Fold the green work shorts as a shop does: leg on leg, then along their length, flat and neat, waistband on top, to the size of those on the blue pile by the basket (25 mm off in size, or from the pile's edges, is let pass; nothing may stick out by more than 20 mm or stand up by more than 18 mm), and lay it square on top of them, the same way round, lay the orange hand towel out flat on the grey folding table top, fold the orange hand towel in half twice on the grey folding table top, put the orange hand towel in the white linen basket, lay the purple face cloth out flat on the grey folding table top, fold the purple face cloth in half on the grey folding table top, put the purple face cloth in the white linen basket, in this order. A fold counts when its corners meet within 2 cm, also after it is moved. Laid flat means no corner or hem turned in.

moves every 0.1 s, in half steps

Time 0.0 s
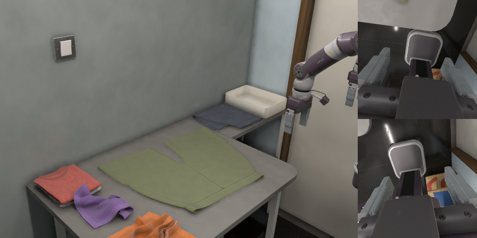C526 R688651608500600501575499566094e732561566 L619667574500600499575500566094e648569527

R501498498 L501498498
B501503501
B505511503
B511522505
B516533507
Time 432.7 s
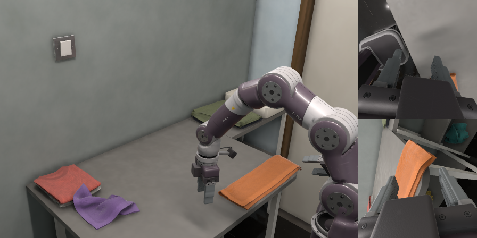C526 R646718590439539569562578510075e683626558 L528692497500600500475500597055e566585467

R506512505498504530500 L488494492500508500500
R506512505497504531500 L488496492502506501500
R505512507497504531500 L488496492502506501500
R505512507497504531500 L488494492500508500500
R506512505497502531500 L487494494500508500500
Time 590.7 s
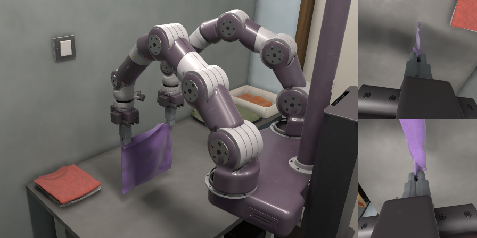C526 R498663572500600499427500569004e547564546 L461665534501600500428500570004e497565493

hold
B499497499
B497488497
R504498501 B495476495
B493464492
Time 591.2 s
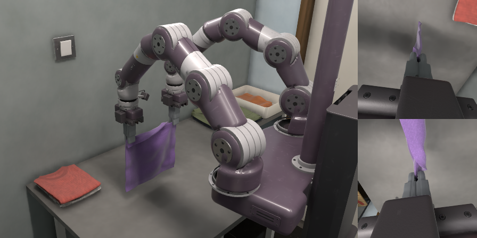C526 R503663577501600500428500569004e552564550 L466665539501600500429501570004e501565496

B490454489
B487446487
B486440486
B486437485
B486437485
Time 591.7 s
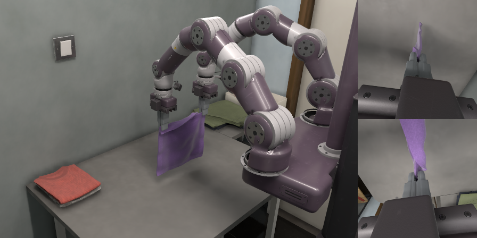C526 R535663601500600500432500573004e579564570 L495665565501600500433500574004e526565519

B486440485
B488445487
B490453489
B492463491
B494474493
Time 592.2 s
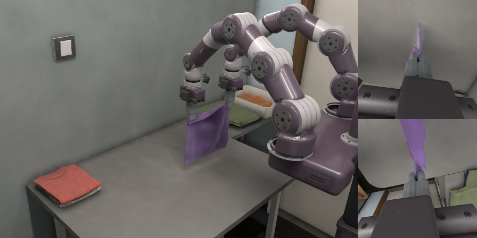C526 R561663620500600499435500576004e605564587 L520665586500600499436501577004e550565539

B497487497
hold
hold
hold
hold
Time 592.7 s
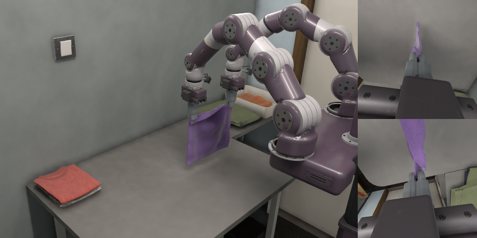C526 R561663620500600500435500576004e608564589 L521665586501600500436501577004e553565541

hold
hold
hold
hold
hold
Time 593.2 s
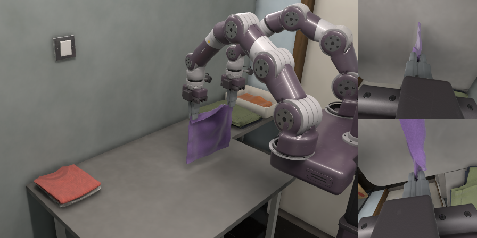C526 R562663620500600499435500576004e608564589 L521665587501600500436501577004e553565541

hold
hold
hold
hold
hold
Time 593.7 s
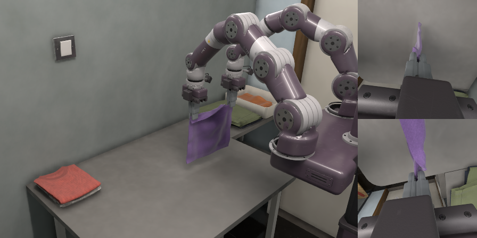C526 R562663620500600499435500576004e608564589 L521665587501600500436501577004e553565541

hold
hold
hold
hold
hold
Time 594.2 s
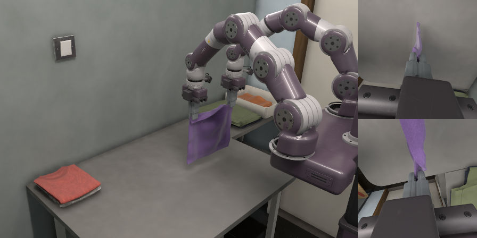C526 R562663620500600499435500576004e608564589 L521665587501600500436501577004e553565541

R495502506 L496500505500500500500
R486506517500498500500 L489504509500498500500
R476512524500496500500 L485512514500496500500
R472516529500496500500 L483516517502494501500
R475518526502494501500 L485518514502494501500
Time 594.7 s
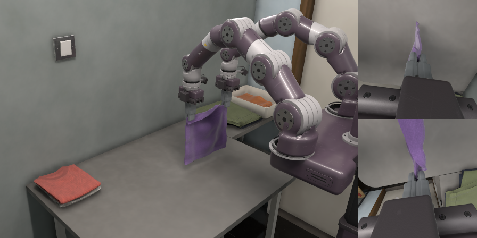C526 R557666626500600499433501574004e604569593 L518668590500600500433500574004e551569543

R483522520502494501500 L489520509502496501500
R493524508502496501500 L497524500500496500500
R503528497502496501500 L507528492500496500500
R513532488502496501500 L516532482500496500500
R520534480500496500500 L522534474500496500500
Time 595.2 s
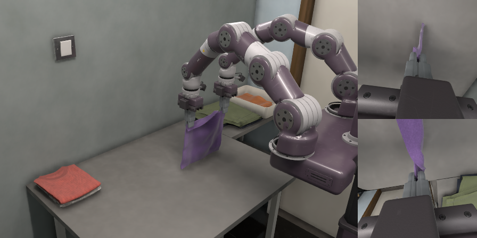C526 R556674627500600500430500571004e602575595 L518676589500600500430500571004e549573545

R524534476 L528536471
R525536474500498500500 L529536470500498500500
R525534477 L526534473
R524532478500498500500 L524534473
R524532478 L524534473
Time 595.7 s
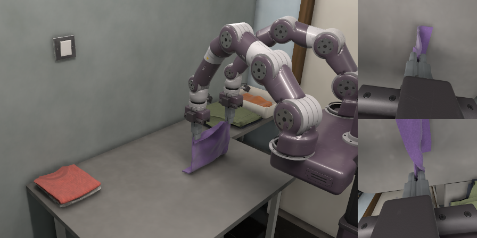C526 R562684621500600500429500570004e602576594 L525686582500600500429500570004e550573545

R527534475 L525532474500498500500
R527532475 L527532475
R527530475 L527532475
R528530474 L525532474
R525530474 L525530474
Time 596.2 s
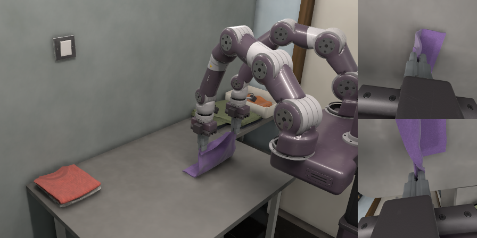C526 R569694615500600499429500570004e602578593 L532695575500600500428500570004e551576546

R526530473 L526530473
R528530474 L527530475
R528530474 L528532474
R527530475 L526532473
R527530475 L526532473
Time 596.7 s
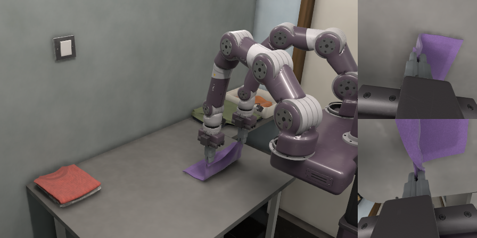C526 R576702608500600499428500570004e601582592 L539704569500600500429500570004e552580548

R528532474 L525530474
R528530474 L526530473
R528530474 L526532473
R526530473 L528530474
R528528471 L528528474
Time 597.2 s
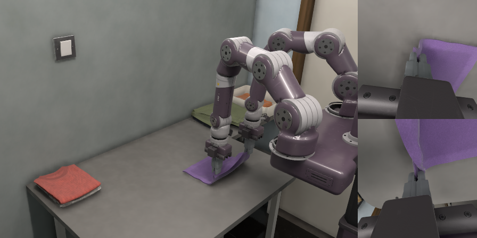C526 R583711601500600499428500570004e600587591 L546712562500600500429500570004e552586550

R529526472 L526528473
R529526472503498500500 L528528471
R530524471 L530524471
R530520471500500500500 L530520471
R529518472 L529518472
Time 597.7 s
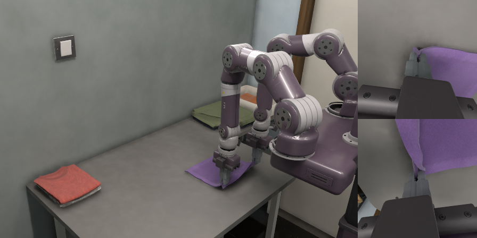C526 R590718594500600500428500570004e599591589 L553719554500600500428500570004e554591552

R528516474 L526516473
R523510480e491510498 L521512479500498500500e504510501
R517506486e489506501 L516508485
R509502492
L503500497
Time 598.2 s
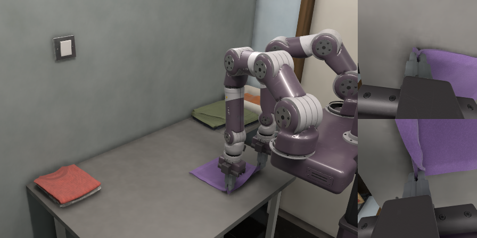C526 R595721590500600500428500570004e598594589 L557722551500600500428500569004e556595553

hold
hold
R503496497500500500509 L504496495500500500510
R505494494500500500522 L505492494500500500522
R507492492 L507490492
R507490492500500500511 L508492494500500500511
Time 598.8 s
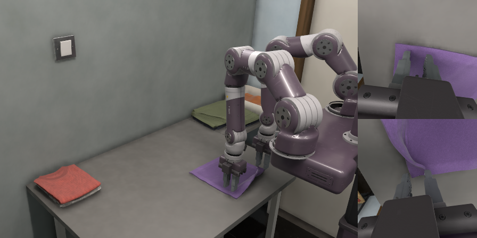C526 R595720590500600500428500570026e598593588 L558721550500600500428500569026e557594553

R507490492 L508492494
R508492494500500500511 L507492492500500500512
R508494494 L508492491
R508494491500500500512 L508494491500500500511
R508492491 L509494492
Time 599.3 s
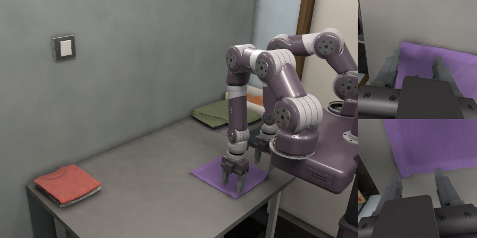C526 R597718588500600500428500570060e598591587 L560719548500600500428500569060e558592553

R508492491 L508494491
L505494494
hold
hold
hold
hold
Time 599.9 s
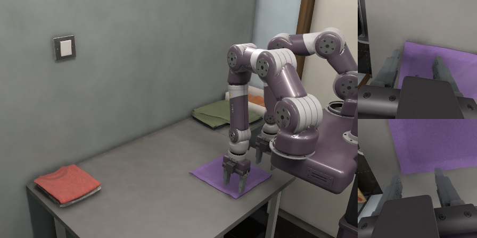C526 R598717587500600500428500570060e599590587 L561718547500600500428500569060e558591552

R499480502502500501496 L499480502500500500497
R496462505502500501493 L496462505500500500493
R493456508500500500500 L493456505
R492456506500500500497 L492456506500500500497
R491456508 L492456506
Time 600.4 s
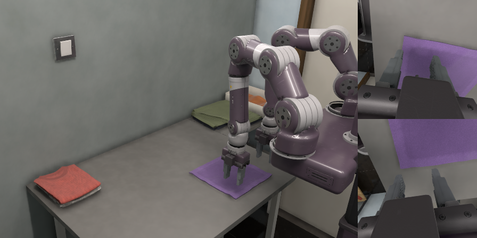C526 R597709588500600500428500570050e601582586 L559710548500600500428500569050e559583549

R492460506 L493458508
R496474505 L496474505
R500490500
hold
hold
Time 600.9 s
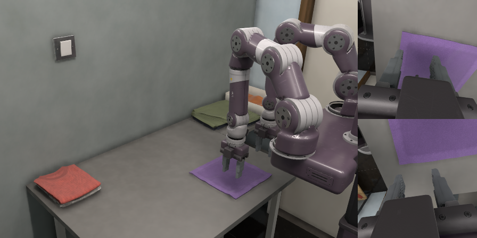C526 R595703589500600500428500570050e603577585 L558704550500600500428500569050e559577547

hold
hold
R490504505 L493502508
R478508513 L483508520500502500500
R465512520 L471512533
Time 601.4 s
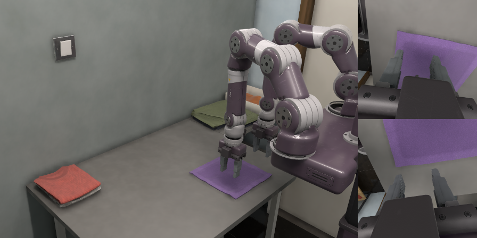C526 R592704591500600500428500570050e602578586 L556706553500600500429500570050e558578548

R457516526500502500500 L465516541500502500500
R452518528 L461518545
R452516528500502500500 L462516544502502501500
R462514523500502500500 L469512536
R474510515 L478508526500502500500
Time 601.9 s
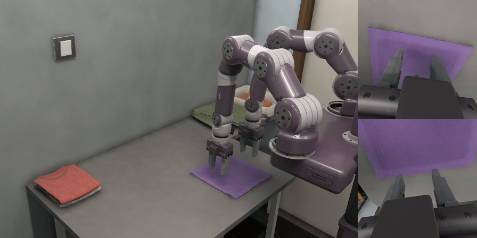C526 R580709598501600500429501571050e598584588 L546710563500600500430500571050e554584550

R486504507502502501500 L490504512
R496498502
L501498498502500501500
hold
hold
R501500498
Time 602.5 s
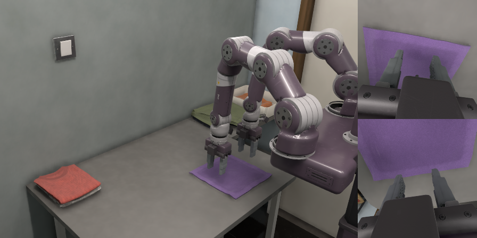C526 R579709599500600500430500571050e597585589 L545711564500600500430500571050e553585551

hold
hold
R501506498 L501506498
R501518498 L501518498
R502530501 L502530501
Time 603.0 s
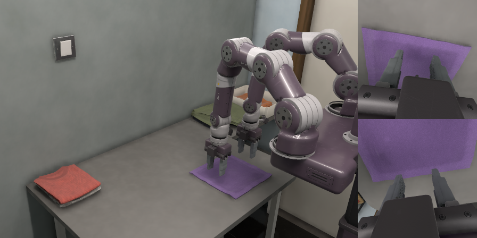C526 R579712599500600500430500571050e597587589 L545713565500600500430500571050e553587551

R502538501 L502538501
R500542500 L502542501
R500540500 L503540500
R500530500 L501532498
R501522498 L501522498
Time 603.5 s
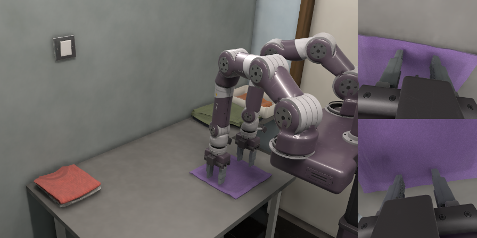C526 R579722599500600500430500571050e594597591 L545723565500600500430500571050e552597554

R501510498 L501510498
hold
hold
hold
R501500498 L501500498
R501502498 L501502498
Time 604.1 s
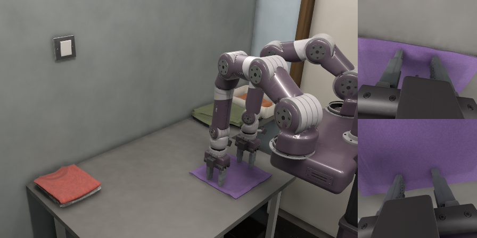C526 R579724599500600500430500571050e594599591 L545725565500600500430500571050e552599554

R500504500 L501504498
R500504500 L501504498
R501504498 L501504498
R501502498
R501502498 L501502498
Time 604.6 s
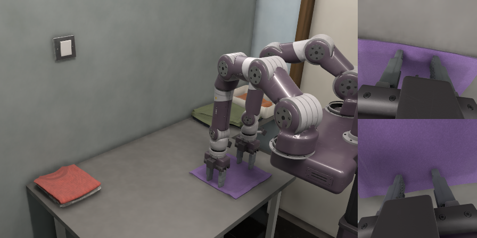C526 R579725599500600500430500571050e594600591 L545726565500600500430500571050e551600554

R501504498 L501504498
R501504498500500500493 L501502498500500500493
R501504498 L501502498
hold
R501504498 L500504500
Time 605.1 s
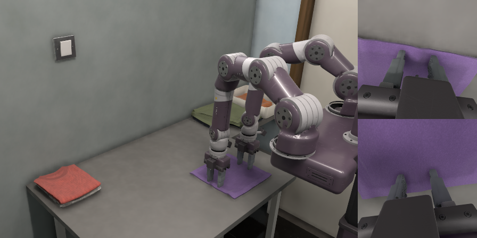C526 R579726599500600500430500571043e593601591 L545726565500600500430500571043e551600554

R501504498500500500496 L500504500500500500496
hold
hold
L501502498
R503504500500500500494 L501502498500500500494
hold
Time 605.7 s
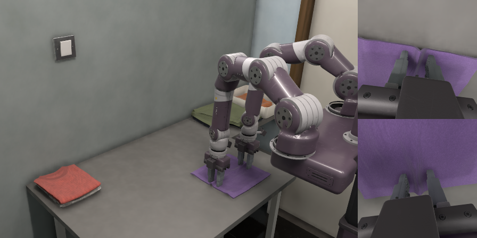C526 R579726600500600500430500571034e593601591 L545726565500600500430500571034e551600554

hold
L501504498
R503504497500500500495 L501504498500500500495
hold
hold
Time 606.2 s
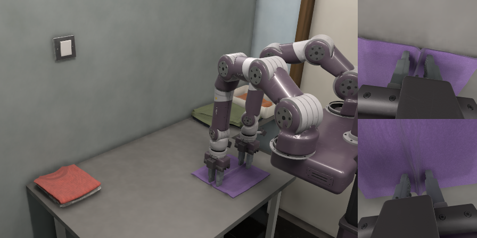C526 R579726599500600501430499571029e593601591 L545726565500600500430500571029e551600554

hold
R504504498498500499495 L500502500500500500495
hold
hold
L501504498
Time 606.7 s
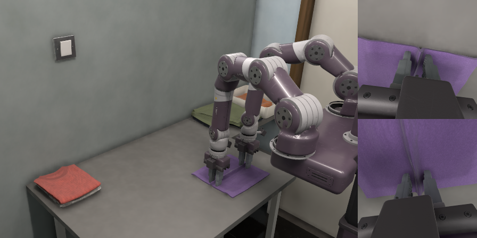C526 R579726599500600500430500571024e593601591 L545726565500600500430501571024e551600554

R503504497500500500495 L501504498502500501495
hold
L501502498500500500500
hold
R503504500500500500494 L501504498500500500495
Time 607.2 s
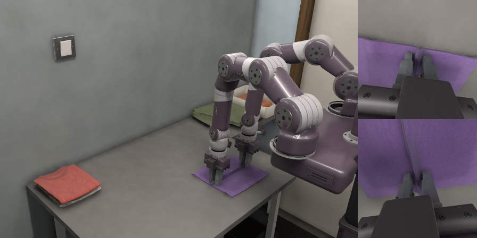C526 R579726599500600500430500571019e593601591 L545726565500600500430500571019e551600554

hold
R503504497
hold
R504504498500500500495 L501504498500500500495
hold
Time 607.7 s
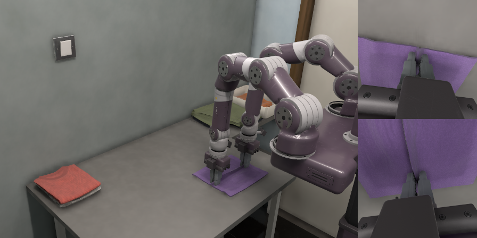C526 R579726599500600500430499571009e593601591 L545726565500600500430500571011e551600554

hold
hold
R503504497498502499497 L501502498500500500496
hold
L501504498
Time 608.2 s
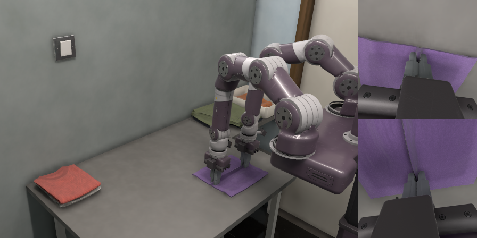C526 R579726599500600500430500572005e593601591 L545726565500600500430500571005e551600554

hold
hold
R504504498500500500490
hold
hold
